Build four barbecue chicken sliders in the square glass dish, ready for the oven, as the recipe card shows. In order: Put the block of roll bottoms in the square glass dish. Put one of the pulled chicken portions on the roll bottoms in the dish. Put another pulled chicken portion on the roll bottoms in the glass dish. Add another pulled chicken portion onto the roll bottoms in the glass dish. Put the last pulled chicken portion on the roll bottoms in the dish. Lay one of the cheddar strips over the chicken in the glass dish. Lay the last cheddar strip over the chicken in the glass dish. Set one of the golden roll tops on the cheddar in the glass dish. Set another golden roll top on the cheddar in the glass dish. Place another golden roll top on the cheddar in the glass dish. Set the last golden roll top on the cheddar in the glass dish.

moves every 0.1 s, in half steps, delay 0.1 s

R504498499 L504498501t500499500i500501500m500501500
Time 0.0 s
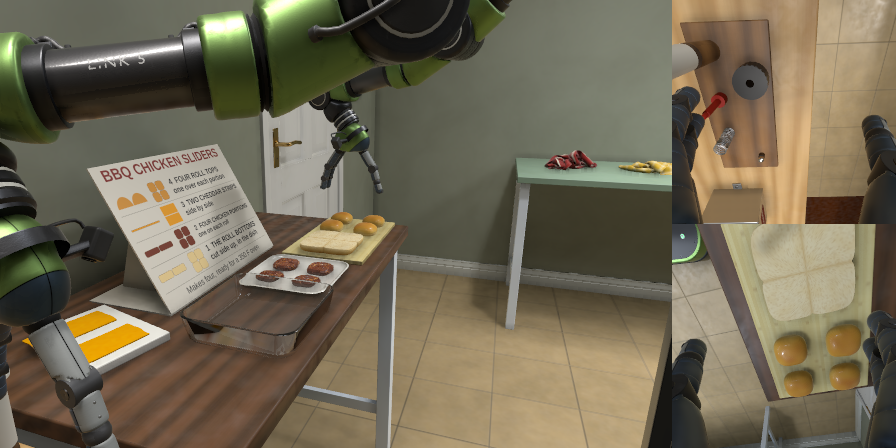C516 R511563546500600500410500545126t500425646i512574647m488574647e561477507 L446563325500600500590500455126t500575645i512426647m488426647e512487354

R508500503500502502500 L497492504501502504500t500491500i500509500m500509500
R513502508498504502500 L491486507503504510500t500488500i500512500m500512500
R522508519495508503500 L480474515505506521500t500489500i500511500m500511500
R530512528493512505500 L474464527508510529500t500489500i500511500m500511500
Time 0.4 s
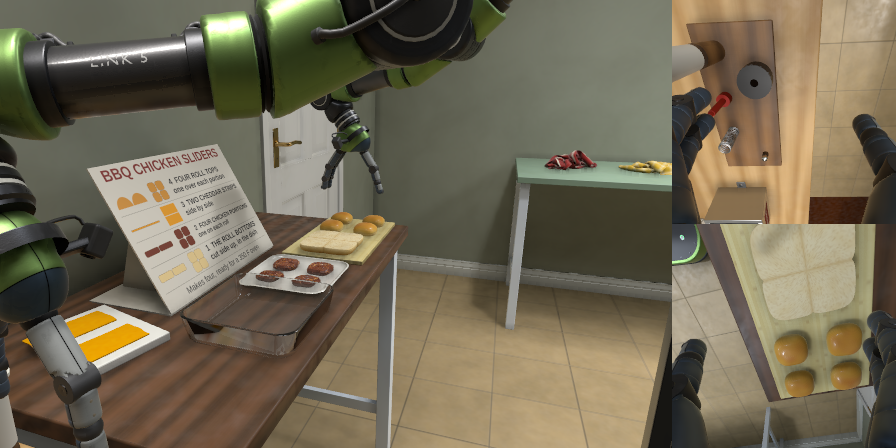C516 R511563547500600499411500546126t500425646i512574647m488574647e562478507 L445562326497600501589503454112t500565646i512436647m488436647e513488354

R543516538493518507500 L478454543509514536500t500489500i500511500m500511500
R552518546491522509500 L487452563509518540500t500489500i500511500m500511500
R560520549489524509500 L510456584508520542500t500500499i500500499m500500499
R562518549487526508500 L536466604507520539500t500492500i500506500m500506500
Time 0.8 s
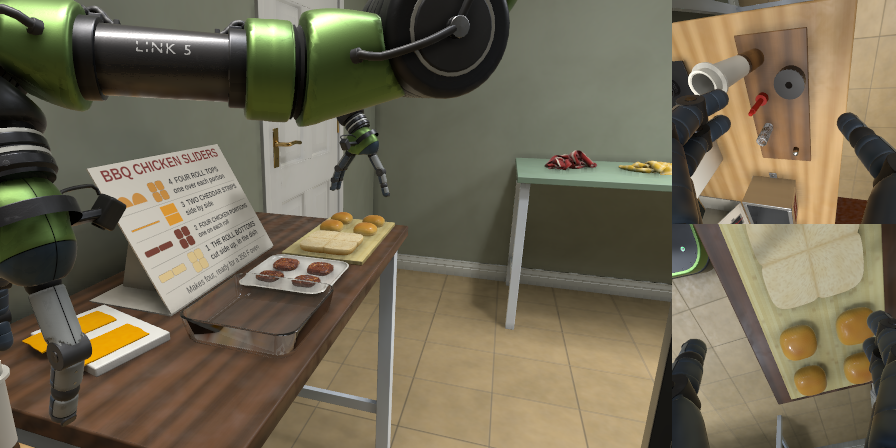C516 R517566553496600495416499554126t500425646i512574647m488574647e565477512 L440555333478597506583522448087t500552646i512449647m488449647e521494357

R558514544489526509500 L563480614505518535500t500496500i500504500m500504500
R553510540491524509500 L578492618502514527500t500495500i500505500m500505500
R546508531491520507500 L591504616501510520500t500491500i500507500m500507500
R541506524493518507500 L595512612502506514500t500482498i500514499m500514499
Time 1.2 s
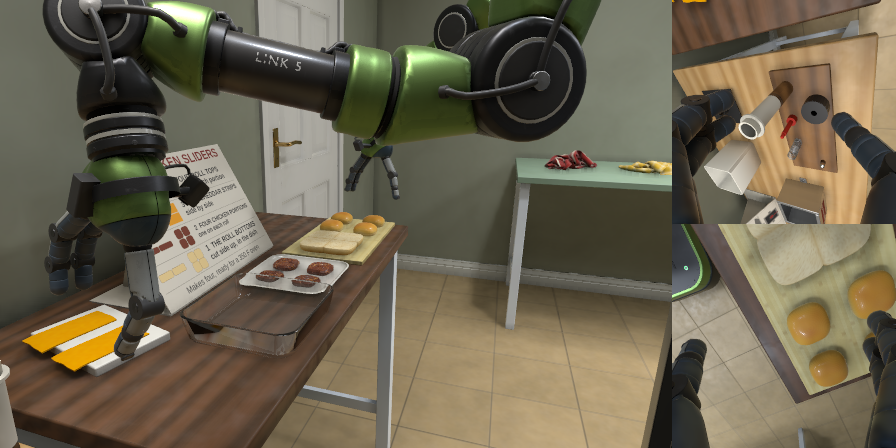C516 R526569560490599490424499565126t500425646i512574647m488574647e570475519 L449552351462592511572537441079t500548646i512453647m488453647e541503364

R535502521493516505500 L600516607502504512500t500501500i500499500m500499500
R532502517493514505500 L603518603i500495500m500495500
R528500516493512505500 L608518598503502506500
R526498514495512503500 L610518596503500505500
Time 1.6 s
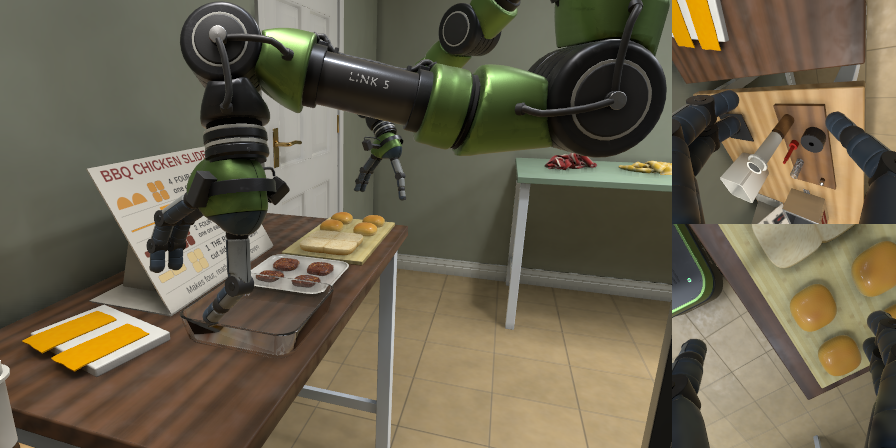C516 R531570564486598486431500572126t500425646i512574647m488574647e573474523 L465554369456589512568542440073t500545646i512455647m488455647e561507368

R525498512495512503500 L610516594503500505500i500499500m500499500
R523498509495510503500 L610516594503498505500
R521498507495510503500 L610514594505498505500
R519496507495510503500 L610512596508498503500
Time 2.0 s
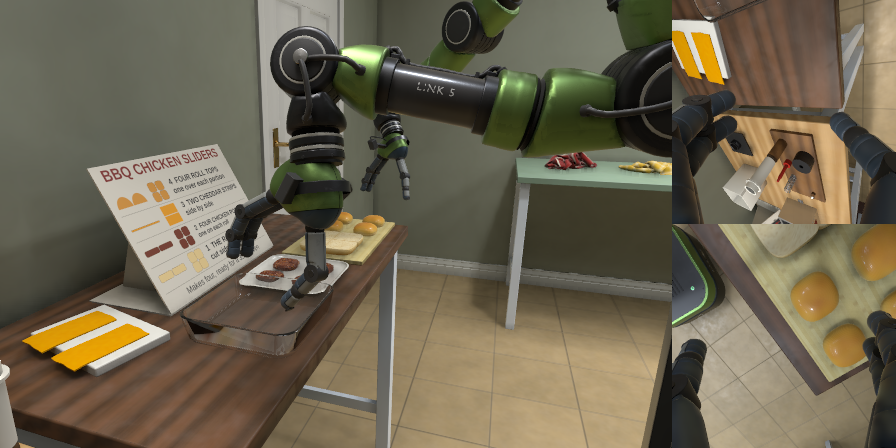C516 R535570566483597485435501576126t500425646i512574647m488574647e576473527 L482557385453587513567545441077t500547646i512453647m488453647e578507366

R518496504495510503500 L608510598508496501500
R516496504495510503500 L603510601510496501500
R514496504497508504500 L599510605512496500500
R512498502497508504500 L594508610514496498500
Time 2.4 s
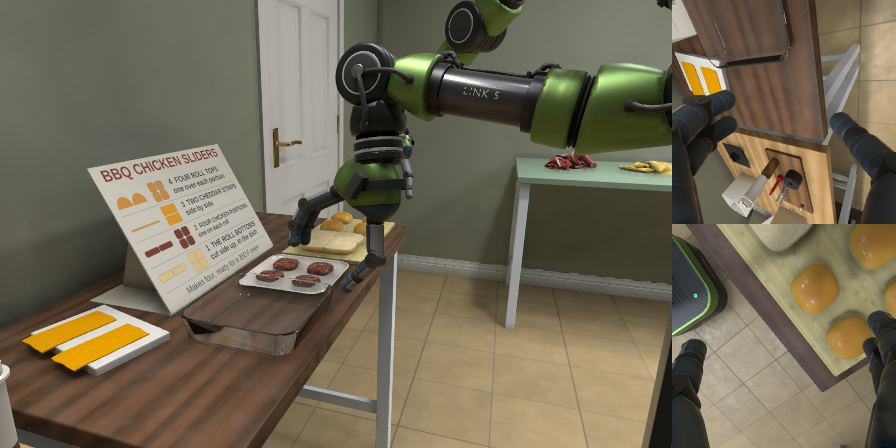C516 R537570568480597483440502580126t500425646i512574647m488574647e578472529 L499559401451586514568548444077t500547646i512453647m488453647e587505357

R512498500497508504500 L589508613515496494500
R512498502497508504500 L585508617515496492500
R514498502498508502500 L582508618516496490500
R512498504498508502500 L582508620514496490500
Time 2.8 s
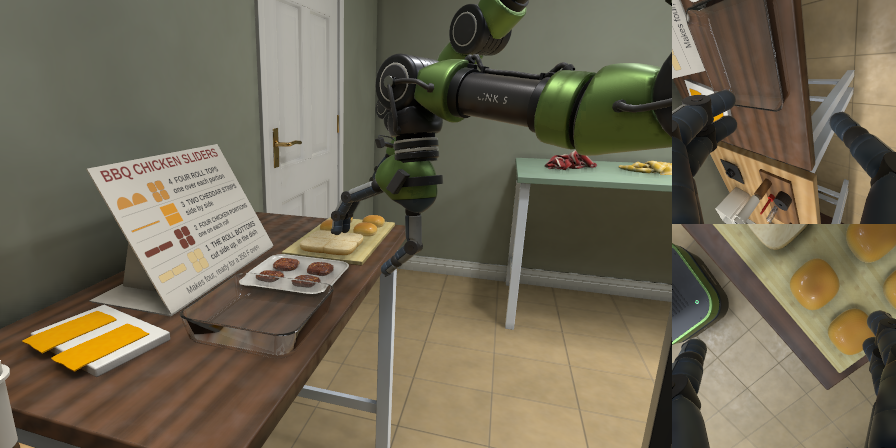C516 R539570569478596483443502582126t500425646i512574647m488574647e580474529 L513560420452586519570550450077t500547646i512453647m488453647e583504351

R512498502498508502500 L582508620512496488500
R514498502497508504500 L584508621510496485500
R516498502497506504500 L584508621508496485500
R516498502495508503500 L586508619506496485500
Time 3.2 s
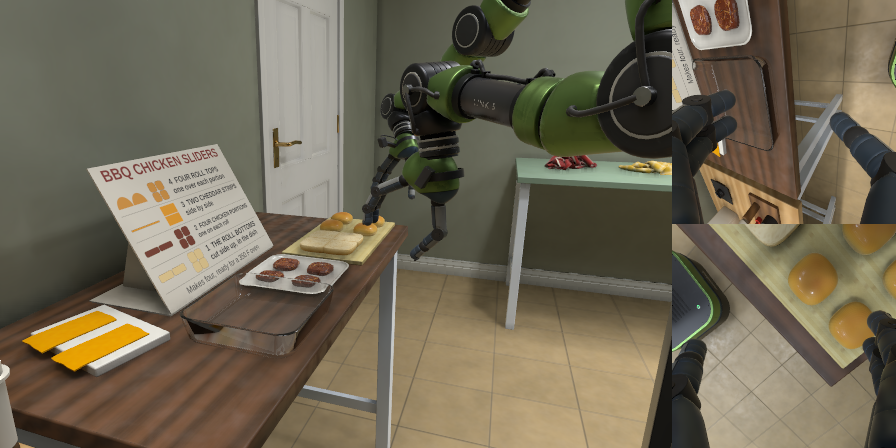C516 R541570570476595482447502585126t500425646i512574647m488574647e582474529 L527562439457587523575549455077t500547646i512453647m488453647e575506355

R518496502496508501500 L589506617504496484500
R518496502496508501500 L589506617502496484500
R520496505497508504500 L591506618500496486500
R522496505497508504500 L593506616498494486500
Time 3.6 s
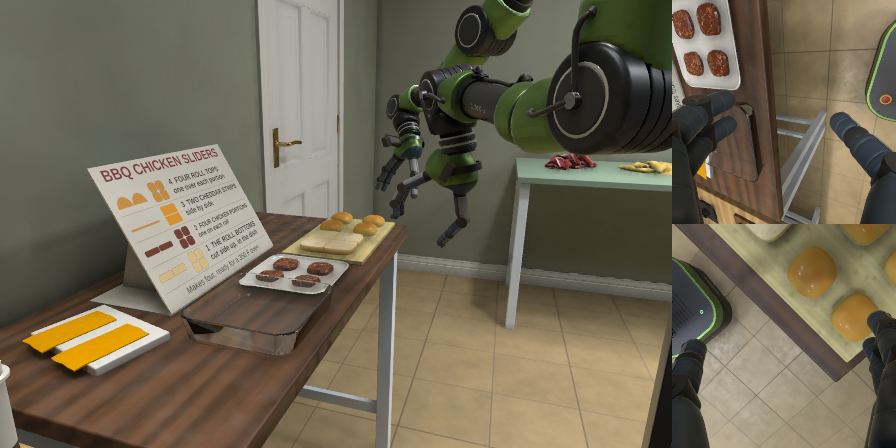C516 R543570571474595481450504587126t500425646i512574647m488574647e584474530 L541563458463590523579544457077t500547646i512453647m488453647e569507367

R525494506495510503500 L591506612494494487500
R525494506495510503500 L588506605491494489500
R525494506495510503500 L576504591491494493500
R522494503497508504500 L562502573493494495500
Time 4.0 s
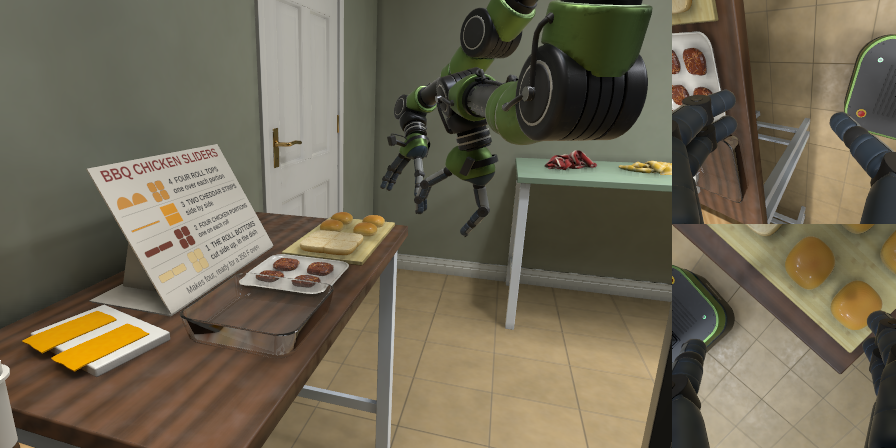C516 R547570572471594480455505589126t500425646i512574647m488574647e587475531 L555565476468593518583537459077t500547646i512453647m488453647e567506384

R516494500498506502500 L542500548494496497500
L523500523
hold
R503496494
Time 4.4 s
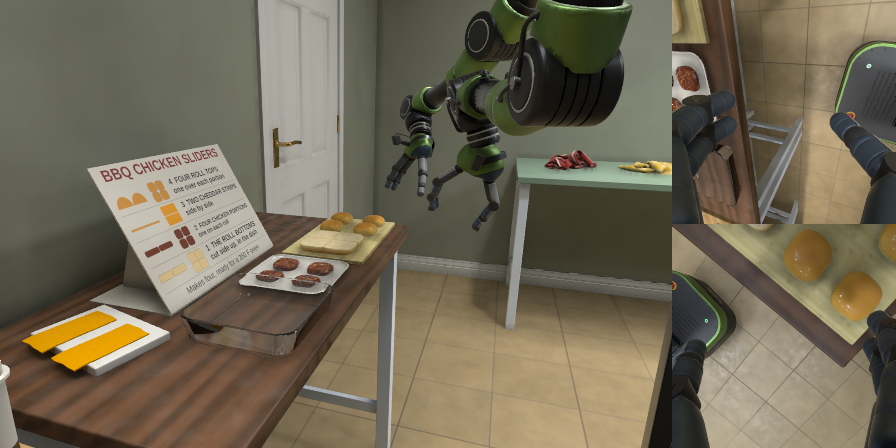C516 R549570573469593480458506590126t500425646i512574647m488574647e589476531 L562565484468594514585535460077t500547646i512453647m488453647e568503396

hold
hold
hold
hold
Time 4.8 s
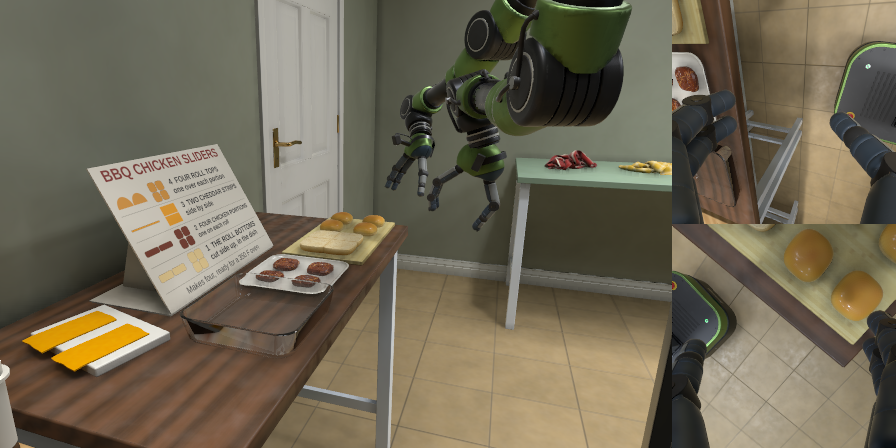C516 R549570573469593480458506591126t500425646i512574647m488574647e589476531 L562565484469594514585535460077t500547646i512453647m488453647e568503397

hold
L501498496
hold
hold
hold
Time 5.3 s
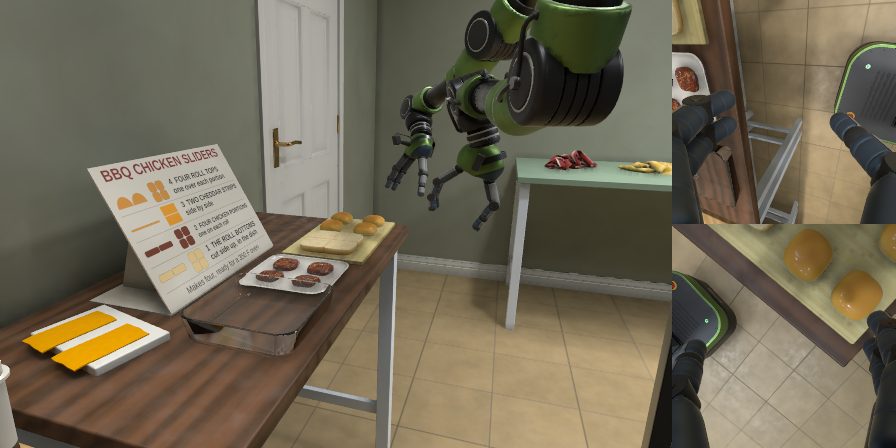C516 R549570573469593480458506591126t500425646i512574647m488574647e589476531 L562565484469594514585535460077t500547646i512453647m488453647e568503397

hold
B503498501
B511492503
B521484506
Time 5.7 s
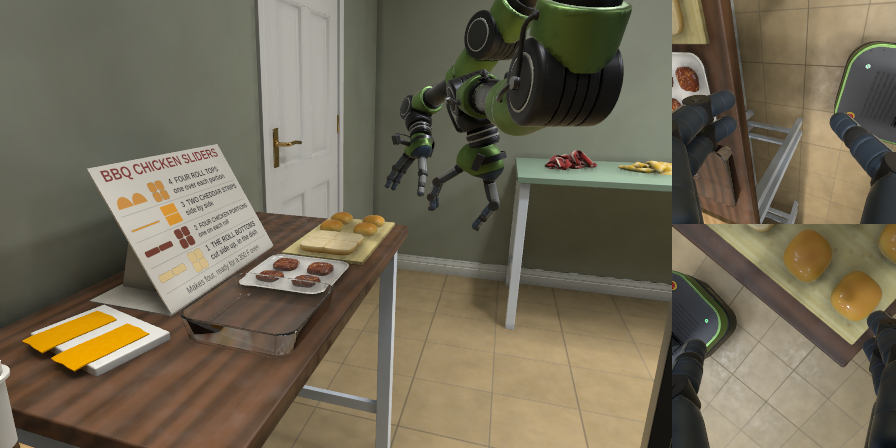C516 R549570573469593480458505590126t500425646i512574647m488574647e589476531 L562565484468594514585535460077t500547646i512453647m488453647e567503397

B531477509
B540472511
B547467513
B552463514
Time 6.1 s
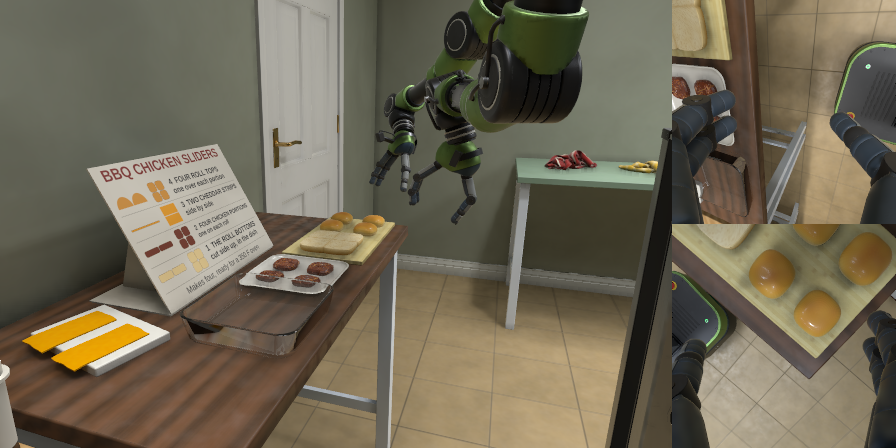C516 R536569587470593479455505589126t500425646i512574647m488574647e579475544 L552565498468594514586535462077t500547646i512453647m488453647e561503409

B554461515
B554461515
B552462515
B549465514
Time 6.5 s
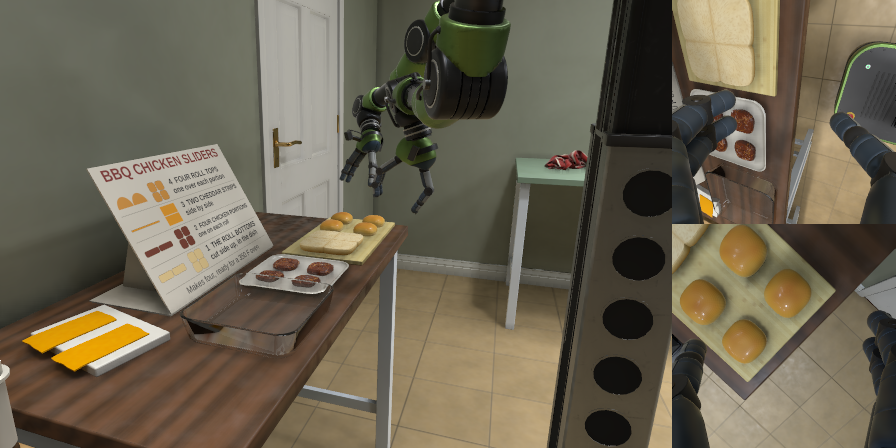C516 R515570608471593478451506587126t500425646i512574647m488574647e560476566 L534565521468594512587534466077t500547646i512453647m488453647e548503431

B544469512
B537474510
B528480508
B517487505
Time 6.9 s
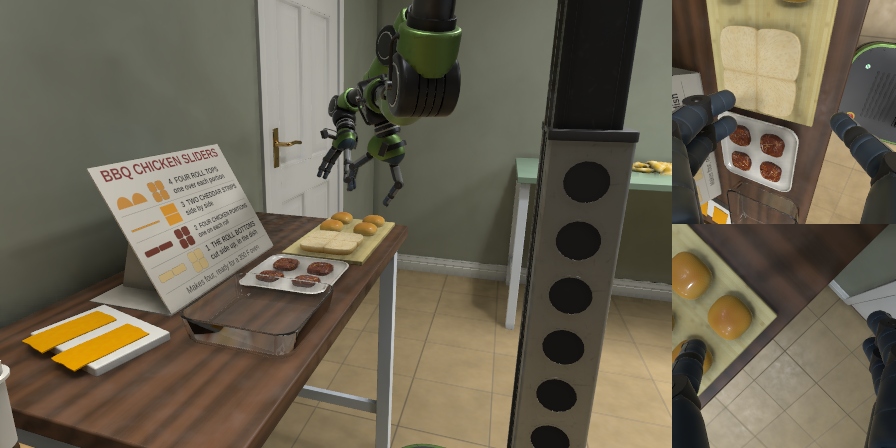C516 R498571624472593477448506585126t500425646i512574647m488574647e544476584 L520565537467594511589534469077t500547646i512453647m488453647e536503448

B507495502
hold
hold
hold
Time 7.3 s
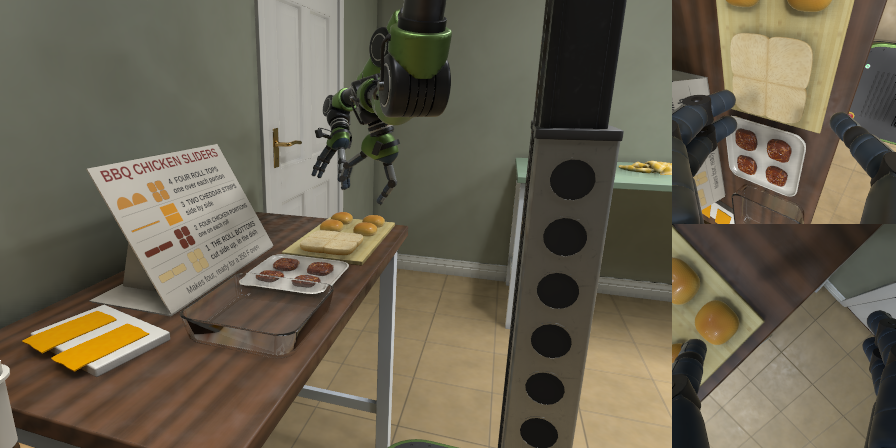C516 R495570626472593477448506585126t500425646i512574647m488574647e540477588 L518565539467594511589535469077t500547646i512453647m488453647e533503452

hold
hold
hold
hold
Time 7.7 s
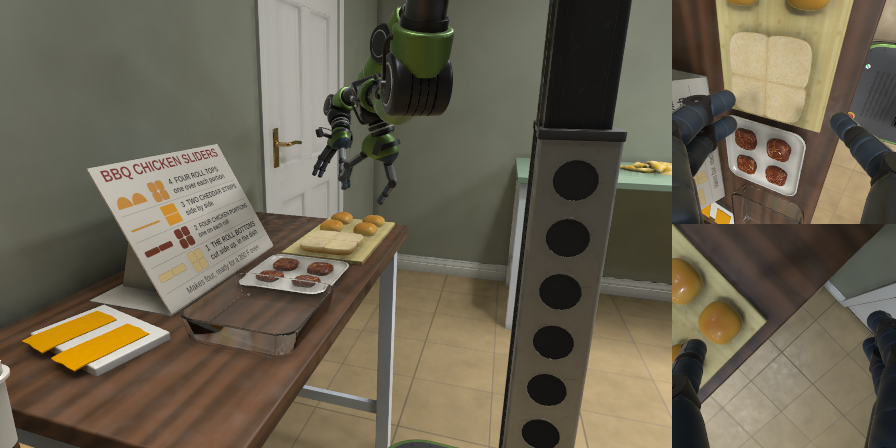C516 R495570626472593477448506585126t500425646i512574647m488574647e540475589 L518565539467594511589534469077t500547646i512453647m488453647e533503453

hold
hold
hold
hold
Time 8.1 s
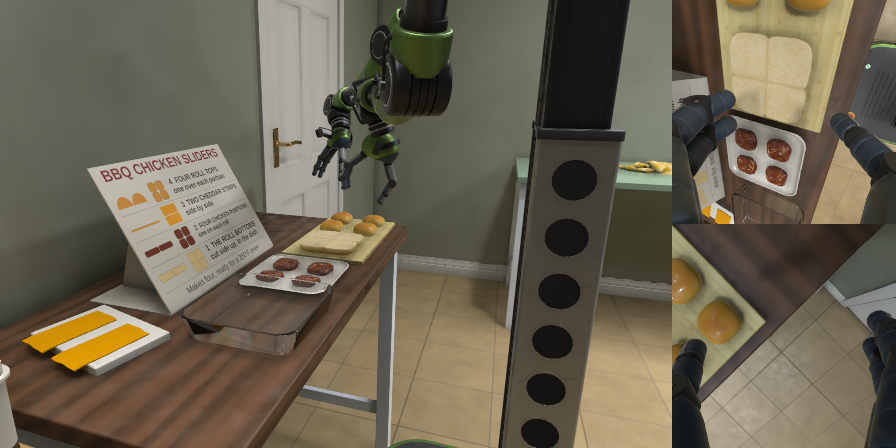C516 R495570626472593477448506585126t500425646i512574647m488574647e540476589 L518565539467594511589535469077t500547646i512453647m488453647e533503452

hold
L499518496500500498500t500501500
L497538492499500496500
L494570485499500494500
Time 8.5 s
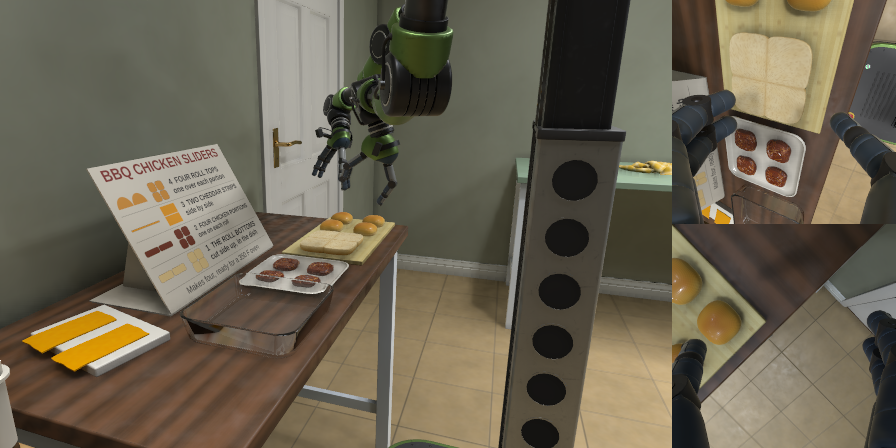C516 R495570626472593477448506585126t500425646i512574647m488574647e540476589 L518566539468594511589534469077t500548646i512453647m488453647e533503453

L490592482497502492500
L491610481497502490500
L490614482497502490500
L492604485
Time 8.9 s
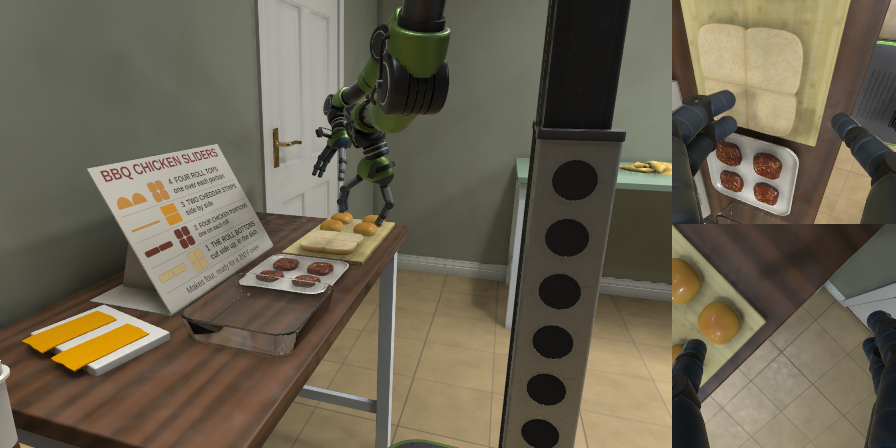C516 R495570626472593477448506585126t500425646i512574647m488574647e540476589 L516581537472596509590529468078t500548646i512453647m488453647e532502454

L495588489
L499566492500500498500
L501548494t500498500i500502500m500502500
L505528497502500500500t500497500i500503500m500503500
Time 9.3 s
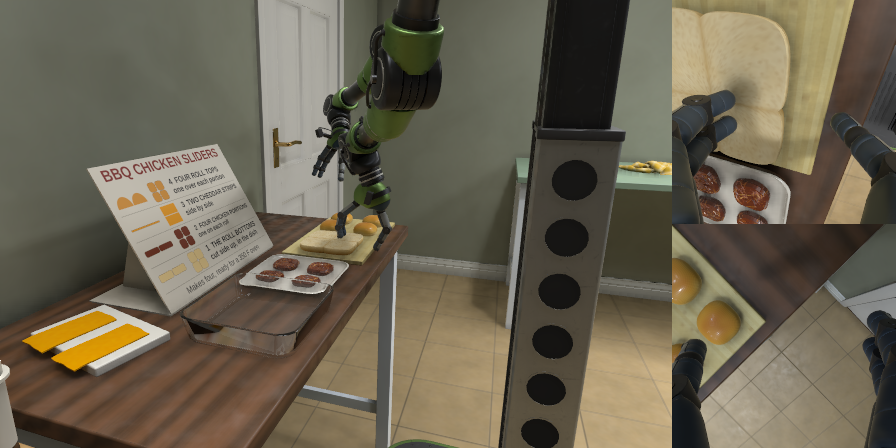C516 R495570626472593477448506585126t500425646i512574647m488574647e540476589 L516596535475596508591527468078t500548646i512453647m488453647e530500459

L507512495502500502500i500503500m500503500
L509504495501500504500t500498500
L509504493503500505500t500494500i500506500m500506500
L509504493503500506500t500491499i500509500m500509500
